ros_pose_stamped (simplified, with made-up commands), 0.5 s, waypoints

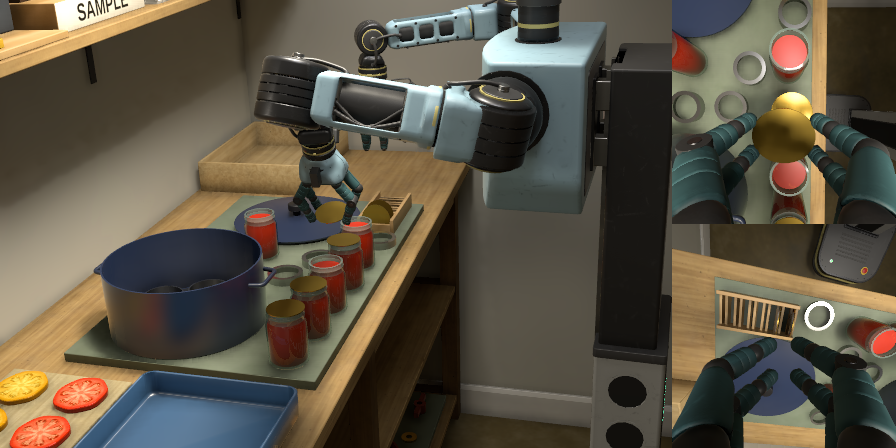R 450 -392 216, 0 3 -100, -25 97 3, 12, tips 19 -14 131, 19 14 131, -19 14 131, -19 -14 131. L 433 -74 181, 2 -32 -95, -100 -4 0, 50, tips 19 32 131, 19 -34 131, -19 -33 131, -19 33 131. Base. Camera -155 1386 777, 34 -86 -37, -94 -35 -6
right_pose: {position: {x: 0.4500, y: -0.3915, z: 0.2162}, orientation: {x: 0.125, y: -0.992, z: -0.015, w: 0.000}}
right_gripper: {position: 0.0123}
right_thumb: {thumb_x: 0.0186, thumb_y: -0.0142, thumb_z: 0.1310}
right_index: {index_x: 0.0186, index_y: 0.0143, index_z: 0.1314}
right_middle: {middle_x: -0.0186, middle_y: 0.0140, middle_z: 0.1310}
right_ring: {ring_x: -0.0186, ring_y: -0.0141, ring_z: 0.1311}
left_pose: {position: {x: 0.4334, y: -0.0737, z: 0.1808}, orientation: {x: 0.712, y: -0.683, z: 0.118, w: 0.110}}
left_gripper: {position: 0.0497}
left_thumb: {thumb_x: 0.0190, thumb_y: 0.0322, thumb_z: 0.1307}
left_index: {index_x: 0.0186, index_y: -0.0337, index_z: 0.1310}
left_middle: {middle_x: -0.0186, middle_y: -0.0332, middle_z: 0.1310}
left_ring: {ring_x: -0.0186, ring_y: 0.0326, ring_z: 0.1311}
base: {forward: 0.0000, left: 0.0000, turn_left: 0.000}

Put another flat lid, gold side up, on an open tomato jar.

right_pose: {position: {x: 0.4500, y: -0.3949, z: 0.2103}, orientation: {x: 0.129, y: -0.992, z: 0.000, w: -0.002}}
right_gripper: {position: 0.0121}
right_index: {index_x: 0.0186, index_y: 0.0144, index_z: 0.1314}
right_middle: {middle_x: -0.0186, middle_y: 0.0133, middle_z: 0.1309}
right_ring: {ring_x: -0.0186, ring_y: -0.0137, ring_z: 0.1311}
left_pose: {position: {x: 0.4194, y: 0.0025, z: 0.1650}, orientation: {x: 0.722, y: -0.692, z: 0.004, w: 0.000}}
left_gripper: {position: 0.0351}
left_thumb: {thumb_x: 0.0189, thumb_y: 0.0295, thumb_z: 0.1304}
left_index: {index_x: 0.0186, index_y: -0.0309, index_z: 0.1308}
left_middle: {middle_x: -0.0186, middle_y: -0.0305, middle_z: 0.1308}
left_ring: {ring_x: -0.0186, ring_y: 0.0305, ring_z: 0.1309}
